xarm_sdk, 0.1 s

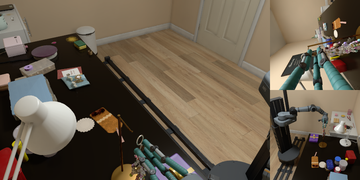R 610 283 1018, 58 -81 -9, -45 -23 -86, 20. Base. Camera 621 623 1487, 3 -78 -62, -100 -4 0
arm.set_servo_cartesian([609.7, 283.1, 1018.0, -95.8, -30.3, -141.2])
arm.set_gripper_position(131)
base.move(0.0, 0.0, 0.0)

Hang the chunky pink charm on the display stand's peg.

arm.set_servo_cartesian([612.6, 280.0, 1017.9, -95.8, -30.0, -141.0])
arm.set_gripper_position(79)
base.move(0.0, 0.1, 0.0)
